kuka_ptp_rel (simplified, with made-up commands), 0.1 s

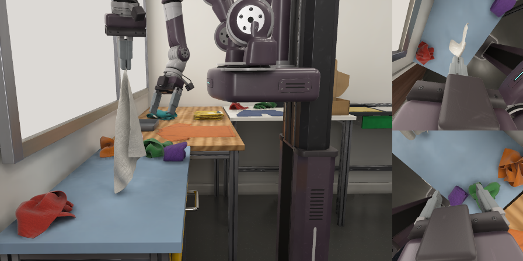R joints 21 20 32 135 -64 -31 -7, 309 -174 983, 27 39 -88, 76 -65 -6, 84. L joints -5 -7 29 113 16 41 -77, 368 123 1143, 9 -19 -98, -94 -35 -2, 2. Torso joints 812. Base. Camera 183 993 1136, 0 -98 -19, -100 0 -1

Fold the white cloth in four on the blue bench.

R: PTP_REL {A1 1.32, A2 1.23, A3 -1.11, A4 -0.56, A5 -4.05, A6 -1.23, A7 -0.14}
L: PTP_REL {A1 -1.98, A2 0.18, A3 -0.93, A4 -1.01, A5 0.96, A6 0.37, A7 3.93}
L: GRIP(2.9)
